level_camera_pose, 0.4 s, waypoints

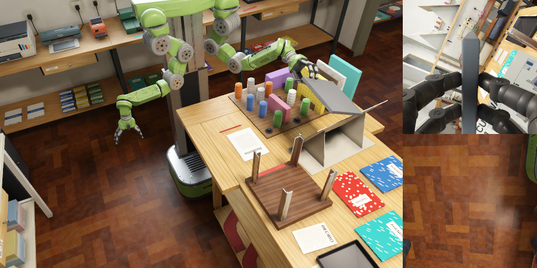R -499 1264 1268, -11 99 -8, 91 14 40, 126, tips 18 -74 147, 18 74 147, -18 74 147, -18 -74 147. L 446 815 1146, 35 13 -93, -45 89 -5, 12, tips 18 14 146, 18 -14 146, -18 -14 146, -18 14 145. Base. Camera 2070, -4 70 71, 100 6 0
R375816567489599492591514540126t500500500i500500500m500500500r500500500 L611704536535513407455589495012t500500500i500500500m500500500r500500500 B500500500

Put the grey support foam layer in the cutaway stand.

L588708507535517408469595506000t500495498i500508497m500507497r500493497
